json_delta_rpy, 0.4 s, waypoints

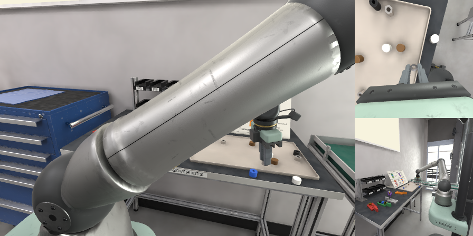R 442 -362 46, 5 -17 -98, -96 -28 0, 18. Base. Camera -149 -199 385, 91 22 -35, 24 -97 1

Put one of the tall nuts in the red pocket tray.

{"arm": {"position": {"x": 3.6, "y": 18.0, "z": 25.8}, "rotation": {"roll": 0.0, "pitch": 0.0, "yaw": 3.5}, "grip": 0.00}, "base": {"forward": 0.0, "left": 0.1, "turn_left": 0.0}}
